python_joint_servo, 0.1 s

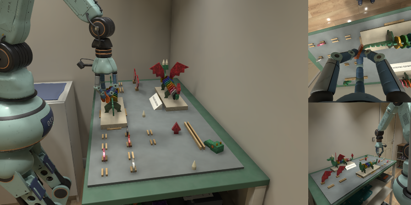R joints 18 11 122 0 43 -70, 364 -127 167, -2 -3 -100, 62 78 -3, 2, tips 0 -13 147, 6 4 146, -6 4 145. Torso joints 310. Base. Camera 449 -1036 514, 11 91 -39, 99 -11 1
arm.servo_j([0.316, 0.189, 2.131, -0.003, 0.745, -1.215])
arm.gripper.move(0.002)
arm.move_thumb(0.000, -0.013, 0.147)
arm.move_index(0.006, 0.004, 0.146)
arm.move_middle(-0.006, 0.004, 0.145)
torso.move(0.310)
base.move(0.000, 0.000, 0.000)

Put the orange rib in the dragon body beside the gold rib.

arm.servo_j([0.246, 0.171, 2.148, -0.012, 0.741, -1.304])
arm.gripper.move(0.000)
arm.move_thumb(0.000, 0.001, 0.140)
arm.move_index(-0.004, -0.008, 0.138)
arm.move_middle(0.004, -0.005, 0.138)
